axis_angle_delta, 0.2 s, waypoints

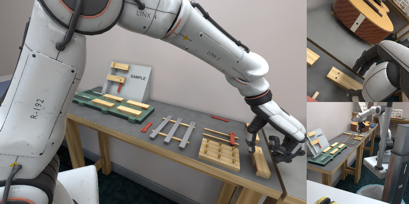R 717 -56 57, 0 0 -100, 72 -69 0, 49, tips 21 31 177, 33 102 178, 9 102 178, -14 57 94, -30 56 84. Base. Camera 216 -267 392, 35 84 -42, 93 -36 6

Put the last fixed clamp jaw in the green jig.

position: -0.1 0.0 -1.2; gripper: 4.9; thumb: 0.0 0.0 0.0; index: 0.0 0.0 0.0; ring: 0.0 0.1 -0.1; little: 0.0 0.0 0.0
base: 0.0 0.0 0.0
